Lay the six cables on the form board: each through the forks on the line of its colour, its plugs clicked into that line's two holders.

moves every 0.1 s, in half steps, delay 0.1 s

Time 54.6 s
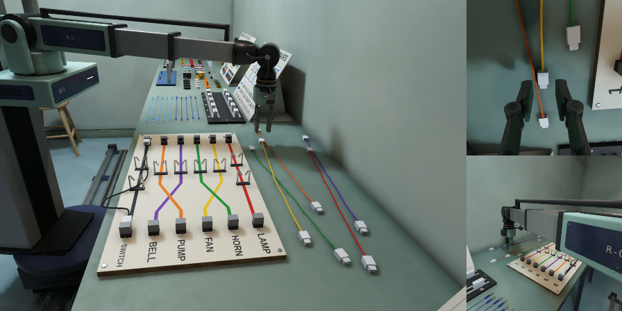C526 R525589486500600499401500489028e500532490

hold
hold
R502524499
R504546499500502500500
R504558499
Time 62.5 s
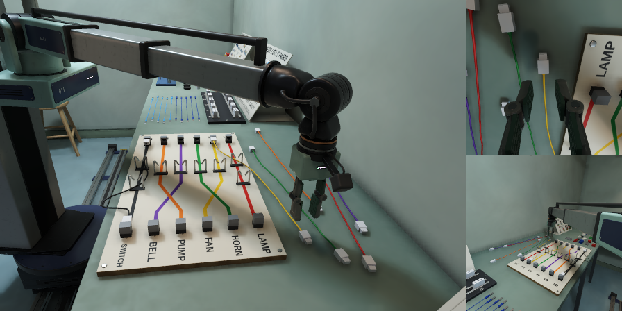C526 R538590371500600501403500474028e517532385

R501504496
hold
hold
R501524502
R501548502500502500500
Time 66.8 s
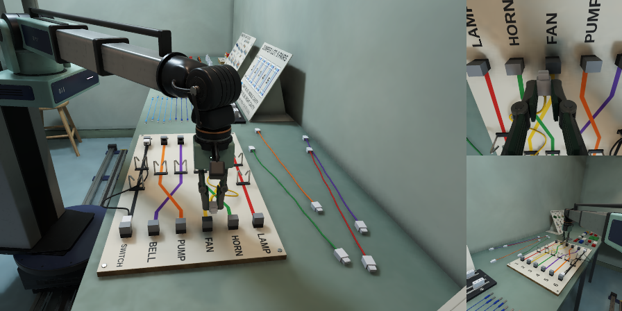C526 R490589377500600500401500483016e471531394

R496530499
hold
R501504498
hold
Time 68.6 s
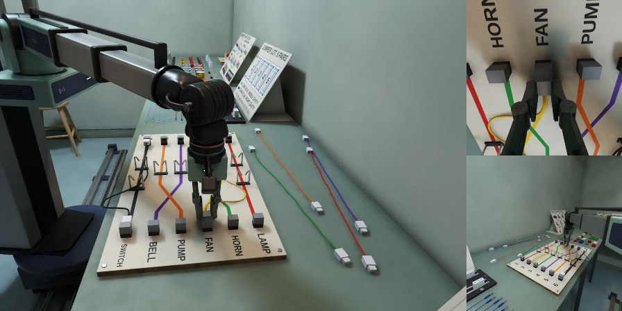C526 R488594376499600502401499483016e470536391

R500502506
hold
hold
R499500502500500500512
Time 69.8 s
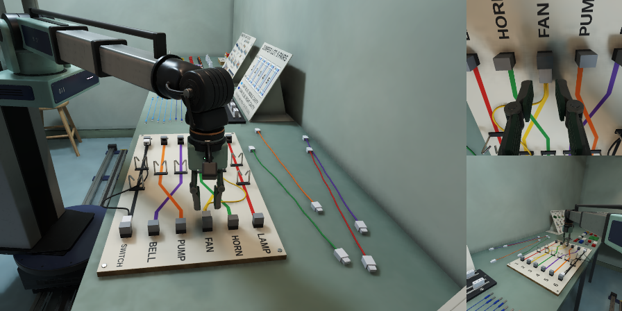C526 R489586380500600500401500483028e470528399

R540486661
R539496668
R540500670502498499500
R542500669
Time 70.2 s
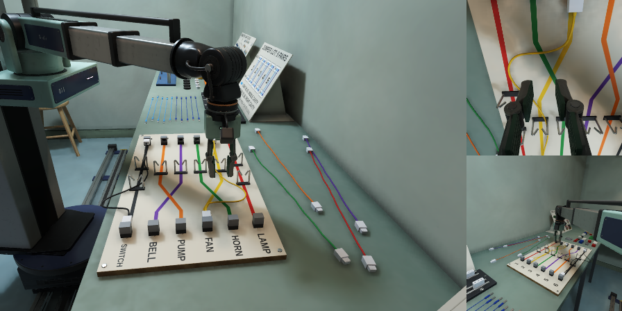C526 R496583407500600499402500482028e476526424

R542500669502498499500
R542500669
R542500671500498500500
R542500671
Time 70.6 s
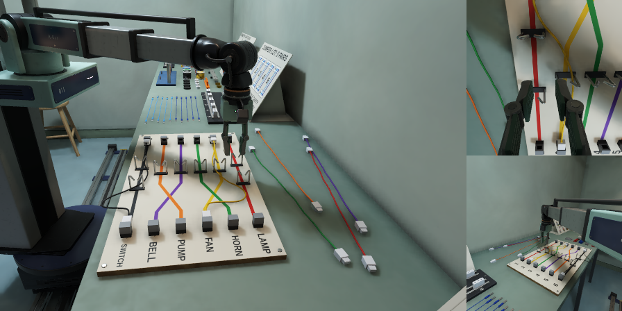C526 R502583432500600500402500481028e480526443

R542500671502496499500
R542500669
R541500667
R542500669500498500500
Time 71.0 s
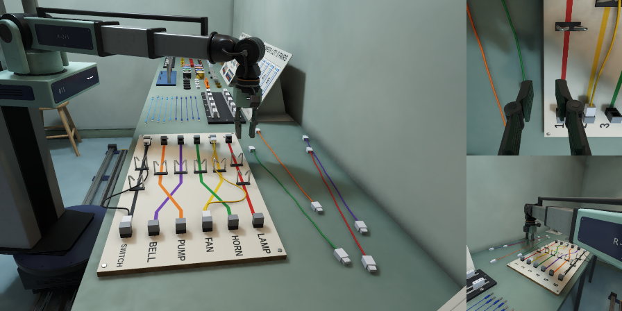C526 R510583461500600500402500480028e486526468

R542502669
R541510667
R539522659502498499500
R533534638
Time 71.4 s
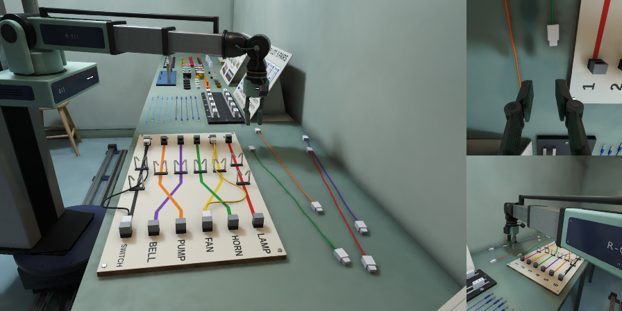C526 R518584489500600499402500479028e493527493

R525538603
R516532564
R509520531
hold
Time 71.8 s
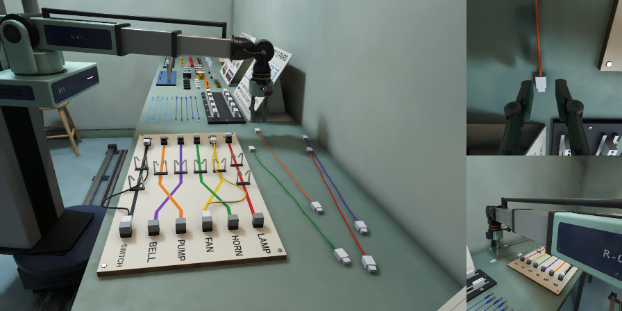C526 R523589509500600500402500478028e498532510

hold
hold
R502524499
R504546499
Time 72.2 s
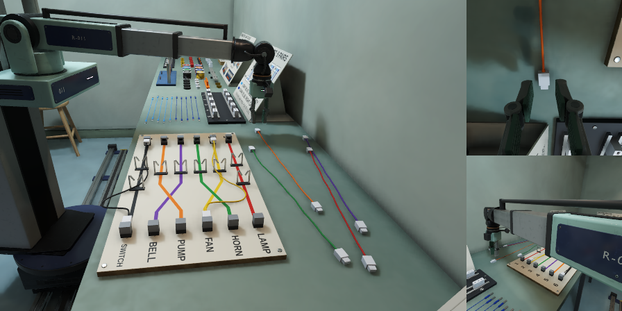C526 R523591510500600500402500478028e498533511

R504558499
R502550499500498500500
R500532500
R500516500
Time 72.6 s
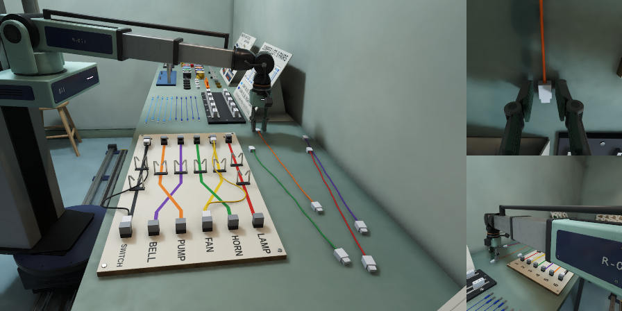C526 R524599510500600500403500478028e499540511

R500506500500500500500
hold
R500500500
hold
R500500500500500500472
hold
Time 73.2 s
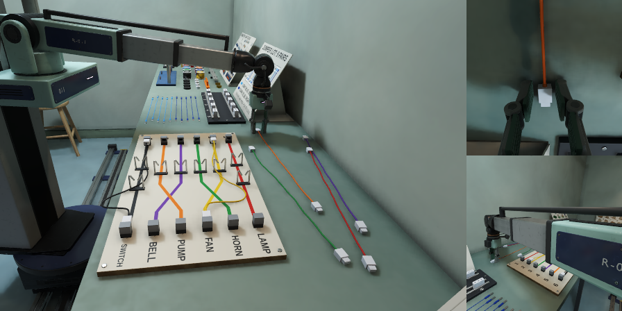C526 R524600510500600500403500477028e499541511

hold
hold
hold
hold
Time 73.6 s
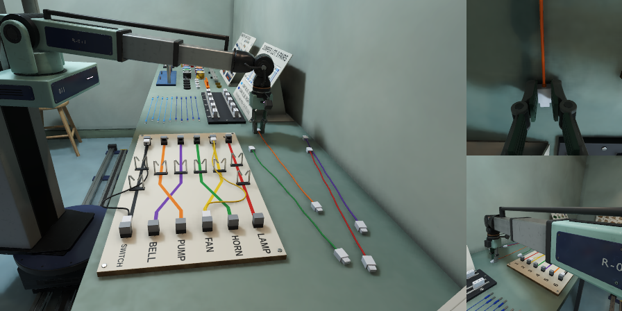C526 R524601510500600500403500477016e499541511

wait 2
R491474476
R479452450500502500500
R466434418
R457436400
R453456385500502500500
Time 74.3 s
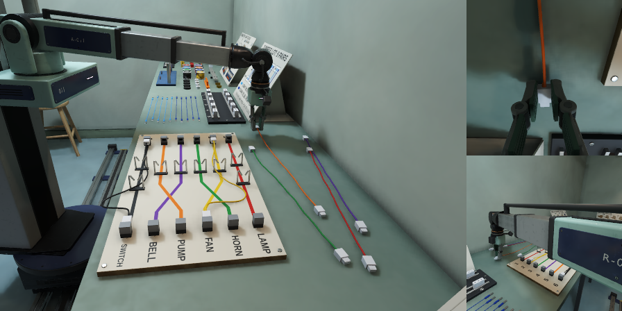C526 R521594503500600500402501478016e496536505

R448476375
R438492376498502501500
R425498382498502501500
R406500402498504501500
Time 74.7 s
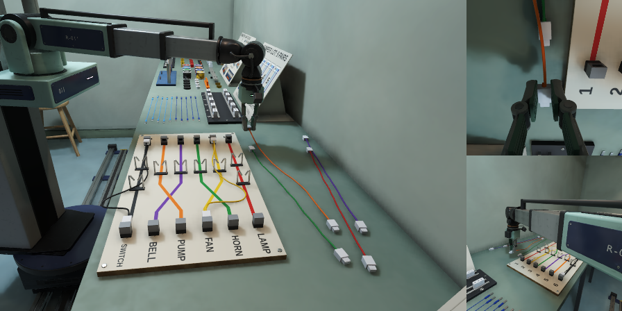C526 R510589481501600501402501479016e484531484

R388500422
R374500444
R365500457
R362500467501502502500
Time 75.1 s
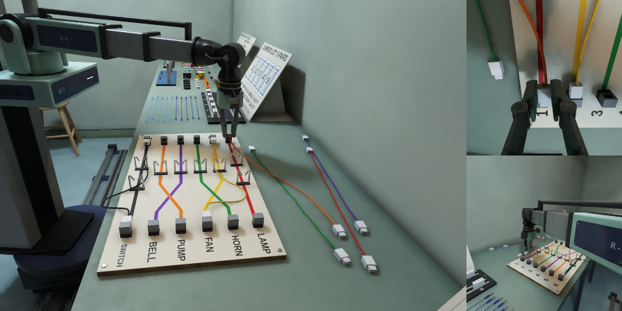C526 R491588468501600500402501481016e464531475

R360500469
R360500469501504502500
R362502468
R365508470
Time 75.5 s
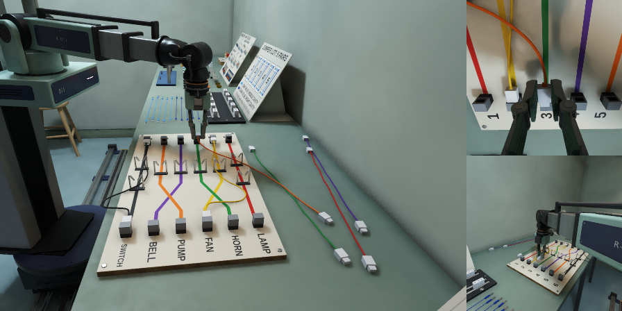C526 R470589464500600501402500482016e447531472

R376516473498502501500
R411528488
R452536501
R484530509
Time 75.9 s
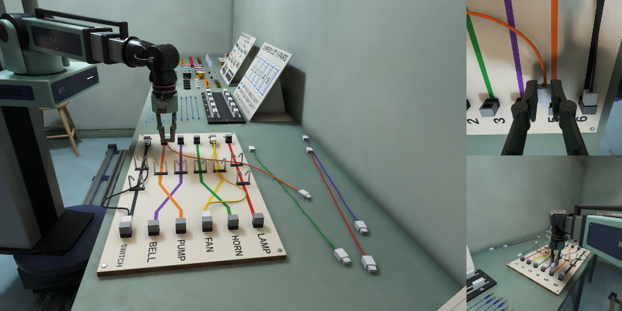C526 R448592459501600500401501483016e425534471

hold
hold
R500500500
hold
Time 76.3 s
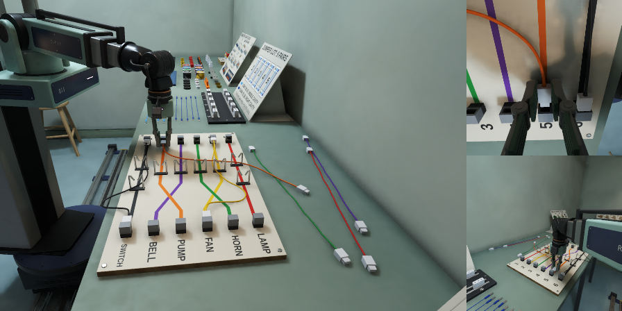C526 R447595461500600500401500483016e425535472

hold
R499500502
R498500507
R497500511
R496500516
R495500520
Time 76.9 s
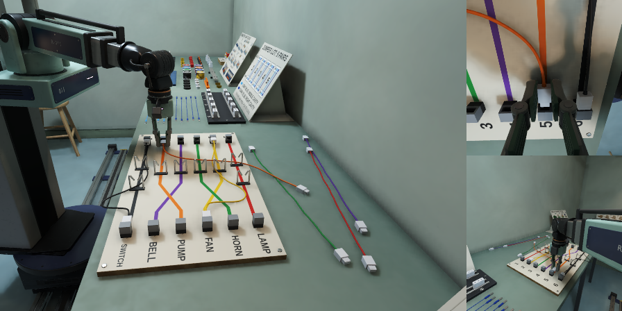C526 R447595461500600500401500483016e424535472

R496500522
R495500526
R494500529
R494500524
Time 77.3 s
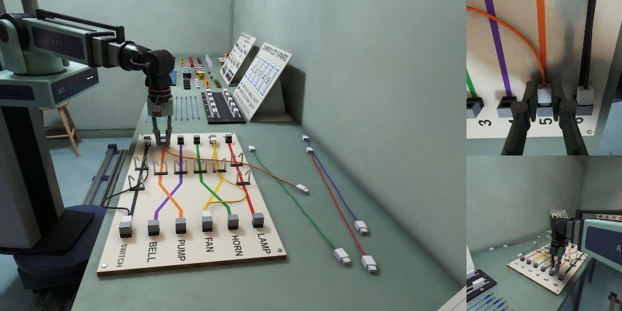C526 R447594463500600499401500483016e424535475

hold
hold
R497500505
R501500496
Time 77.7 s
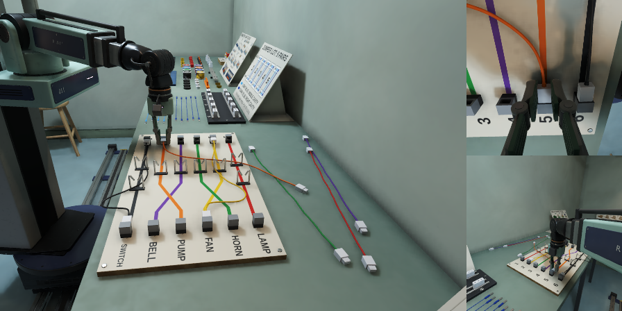C526 R446594465501600498401500483016e423535476

R500500494
hold
R501500496
hold
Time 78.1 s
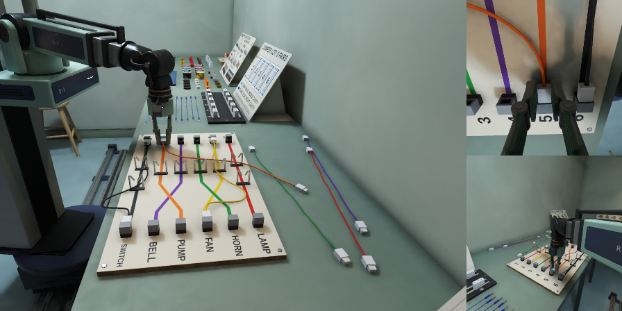C526 R446595464500600500401500483016e424535475

hold
R500500500500500500500
hold
hold
hold
R500500500
hold
hold
hold
R500500500500500500512
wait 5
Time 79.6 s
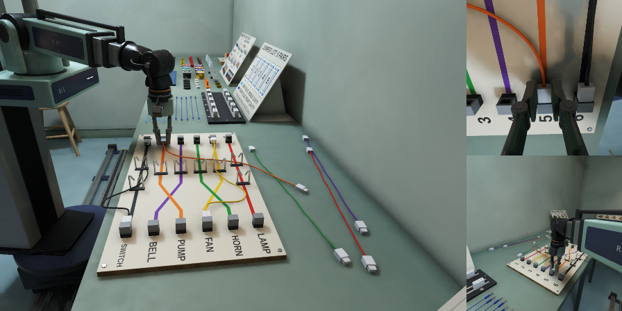C526 R446595464500600500401500483016e424535475

hold
hold
R501492498
R509460493500494500500
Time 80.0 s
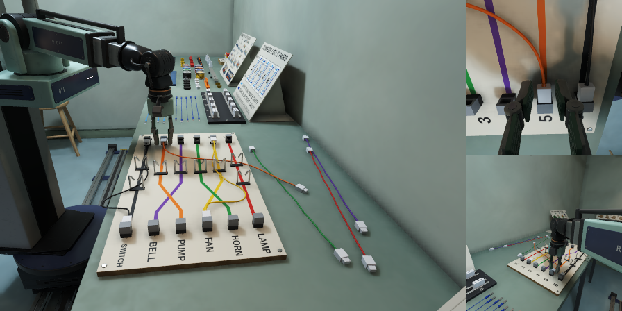C526 R446594464500600500401500483028e424535475

R524432483500488500500
R569432464500480500500
R611454446500476500500
R644480430500474500500
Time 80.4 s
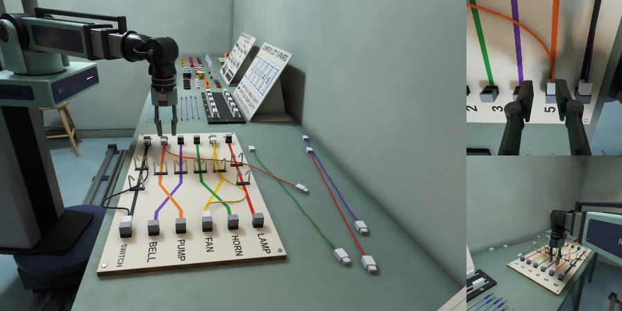C526 R455584459500600500403500474028e433527470

R655492425500472500500
R657498424500472500500
R657500424500472500500
R657500424500474500500
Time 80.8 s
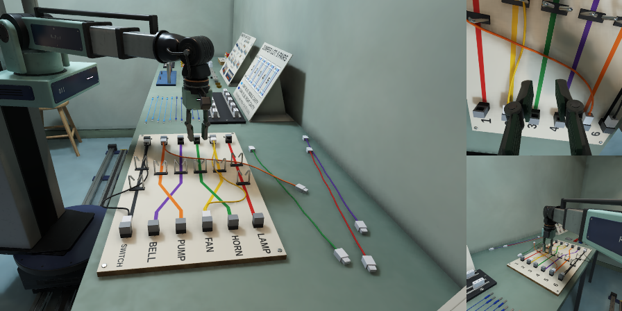C526 R482583446500600501409500459028e459526457

R657500424499474498500
R657500424499474498500
R657500424499474498500
R657500424499474498500
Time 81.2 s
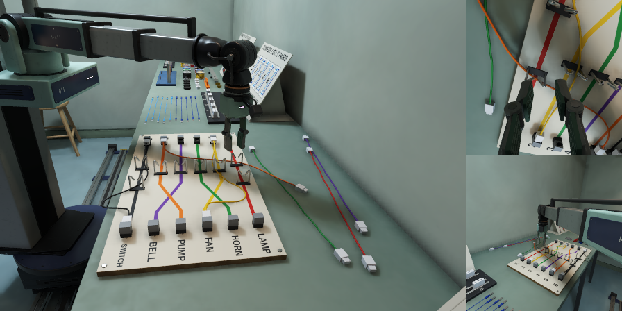C526 R505583435500600501415500447028e479526447

R656504427500474500500
R652514428498474501500
R639526433498474501500
R610534448499480498500
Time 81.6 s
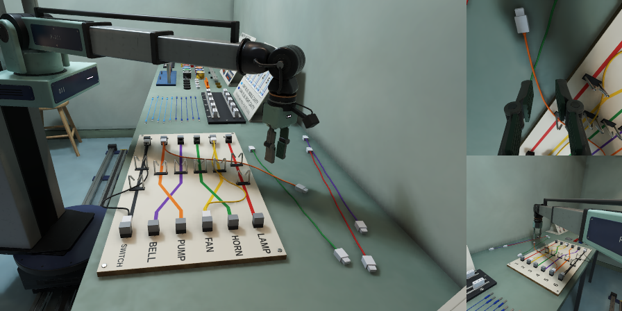C526 R531585422499600500424500435028e506527434

R575532464499486498500
R540520480499492498500
R516510491
hold
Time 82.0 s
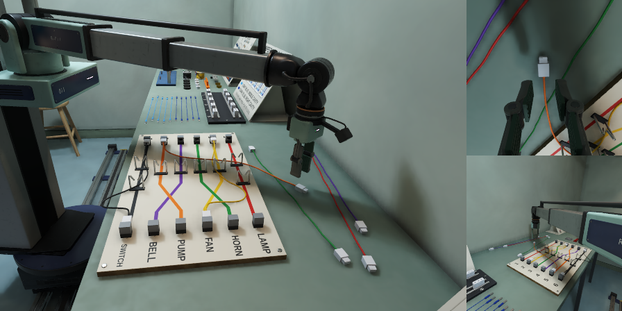C526 R543589415500600500430500428028e521532426

hold
hold
R502524499500502500500
R502546499
R502560499
